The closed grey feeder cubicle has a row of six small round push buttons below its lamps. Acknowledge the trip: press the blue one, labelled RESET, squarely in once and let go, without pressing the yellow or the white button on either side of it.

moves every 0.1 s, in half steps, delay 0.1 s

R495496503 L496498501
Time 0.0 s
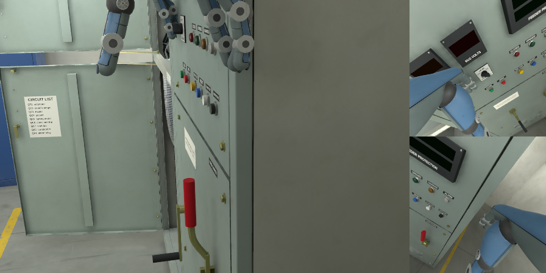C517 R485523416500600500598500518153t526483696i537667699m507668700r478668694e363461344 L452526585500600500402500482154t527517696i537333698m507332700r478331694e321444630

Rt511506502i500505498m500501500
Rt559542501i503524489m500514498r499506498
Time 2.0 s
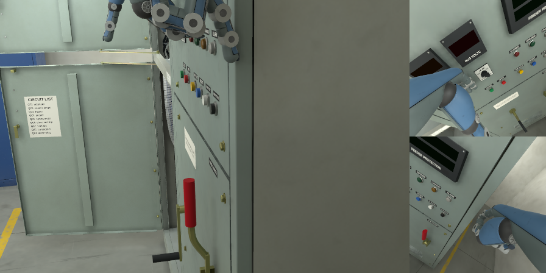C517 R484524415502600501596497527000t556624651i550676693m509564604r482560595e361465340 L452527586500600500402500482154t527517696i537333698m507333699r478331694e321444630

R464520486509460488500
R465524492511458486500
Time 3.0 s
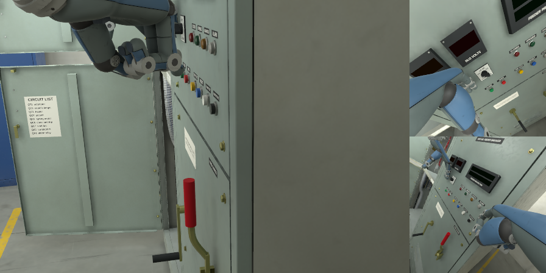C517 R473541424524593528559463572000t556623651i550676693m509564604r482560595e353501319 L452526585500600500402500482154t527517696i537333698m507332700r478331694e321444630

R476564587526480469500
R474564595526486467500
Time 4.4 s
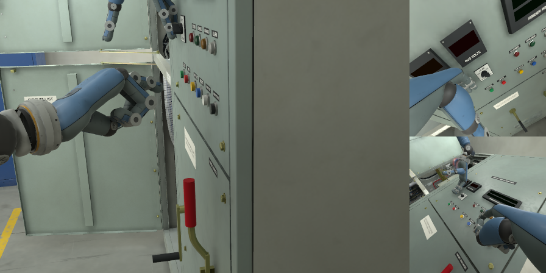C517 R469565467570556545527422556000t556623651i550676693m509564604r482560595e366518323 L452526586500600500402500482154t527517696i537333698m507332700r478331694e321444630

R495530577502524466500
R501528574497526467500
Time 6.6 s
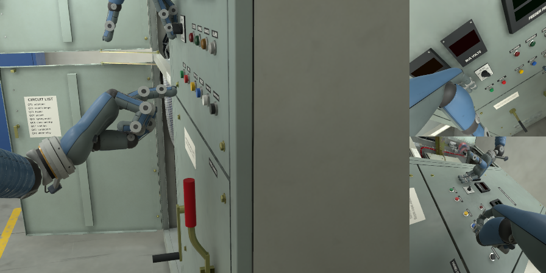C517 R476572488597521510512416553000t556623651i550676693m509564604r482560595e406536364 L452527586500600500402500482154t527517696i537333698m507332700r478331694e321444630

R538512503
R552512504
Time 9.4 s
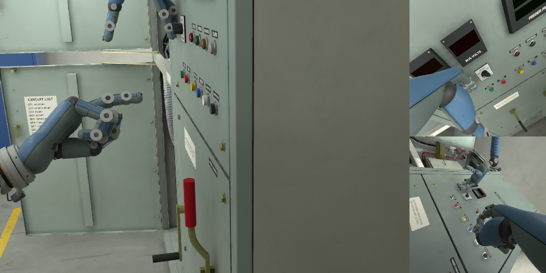C517 R456574484597520510512416553000t556623651i551676693m509564604r482560595e403541361 L452527586500600500402500482154t527517696i537333698m507332700r478331694e321444630

L447496490
L422496484e457496517
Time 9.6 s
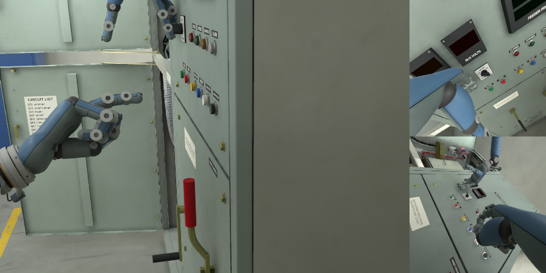C517 R456574484597520510512416553000t556623651i551676693m509564604r482560595e403541361 L450527585500600500402500482154t527517696i537333698m507332700r478331694e320444630

L409496483e452498520
L417496485e459500517
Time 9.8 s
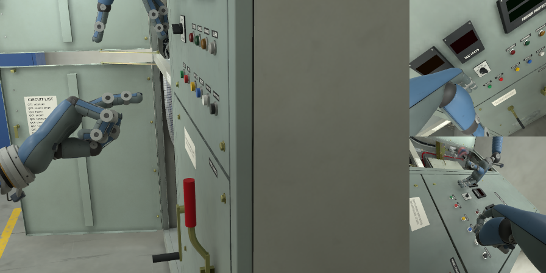C517 R456574484597520510512416553000t556623651i551676693m509564604r482560595e404541361 L443527584501600500402501482154t527517696i537333698m507332700r478331694e315443632

L435498487e473500510
L463498491
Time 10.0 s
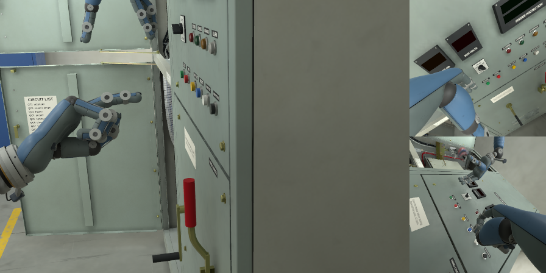C517 R456574484597520510512416553000t556623651i551676693m509564604r482560595e403541361 L435526583502600500402502482154t527517696i537333698m507332700r478331694e308443634

hold
hold
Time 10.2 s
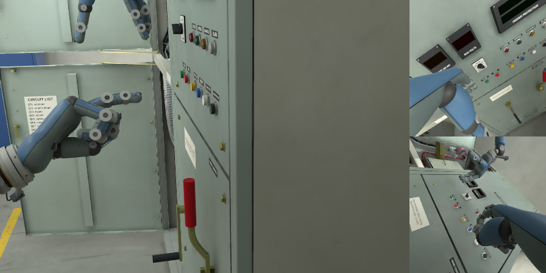C517 R456574484597520510512416553000t556623651i551676693m509564604r482560595e404541361 L432526582502600500402502482154t527517696i537333698m507332700r478331694e305443635

hold
hold
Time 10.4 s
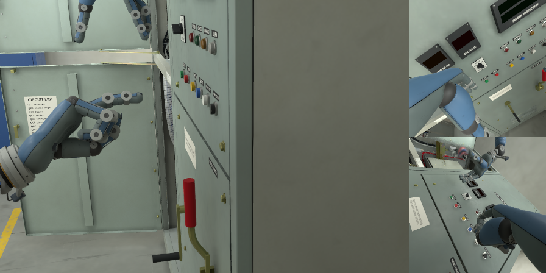C517 R456574484597520510512416553000t556623651i551676693m509564604r482560595e404541361 L432527582500600500402500482154t527517696i537333698m507332700r478331694e306443635

hold
hold
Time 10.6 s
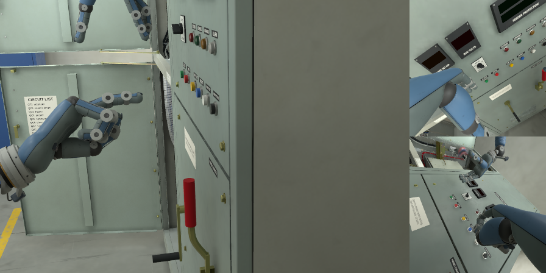C517 R456574484597520510512416553000t556623651i551676693m509564604r482560595e404541361 L432526582500600500402500482154t527517696i537333698m507332700r478331694e306443635

L495496497
L493494496
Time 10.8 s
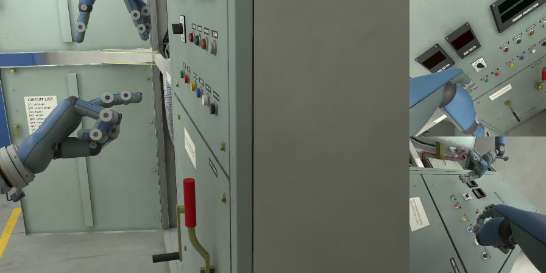C517 R456574484597520510512416553000t556623651i551676693m509564604r482560595e404541361 L432526582500600500402500482154t527517696i537333698m507332700r478331694e306443635

hold
hold
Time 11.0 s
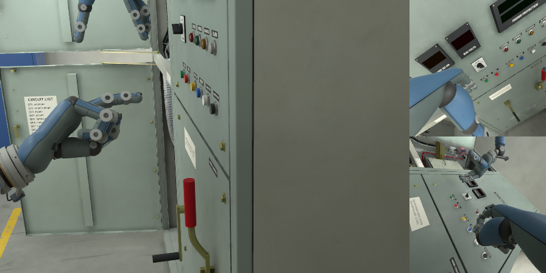C517 R456574484597520510512416553000t556623651i551676693m509564604r482560595e404541361 L432526582500600500402500482154t527517696i537333698m507332700r478331694e306443635

hold
hold
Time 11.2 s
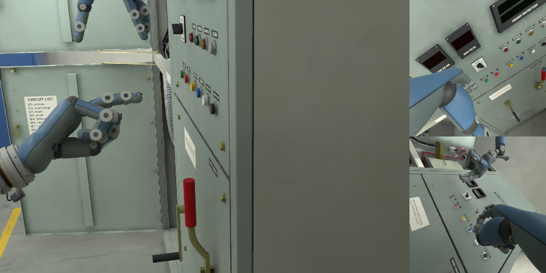C517 R456574484597520510512416553000t556623651i551676693m509564604r482560595e404541361 L432526582500600500402500482154t527517696i537333698m507332700r478331694e305443635

hold
hold
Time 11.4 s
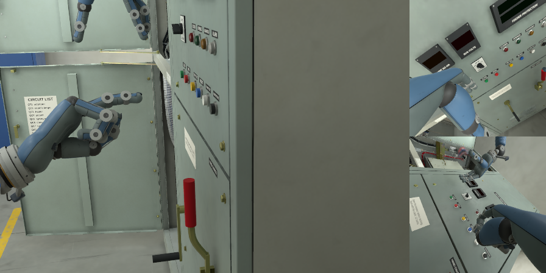C517 R456574484597520510512416553000t556623651i551676693m509564604r482560595e404541361 L432526582500600500402500482154t527517696i537333698m507332700r478331694e305443635

hold
hold
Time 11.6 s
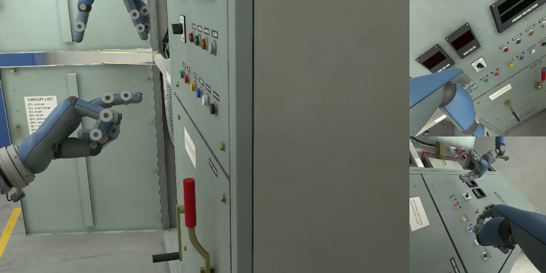C517 R456574484597520510512416553000t556623651i551676693m509564604r482560595e404541361 L432526582500600500402500482154t527517696i537333698m507332700r478331694e305443635

hold
hold
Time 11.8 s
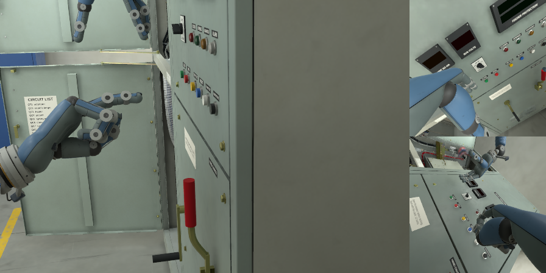C517 R456574484597520510512416553000t556623651i551676693m509564604r482560595e404541361 L432526582500600500402500482154t527517696i537333698m507332700r478331694e305443635

done
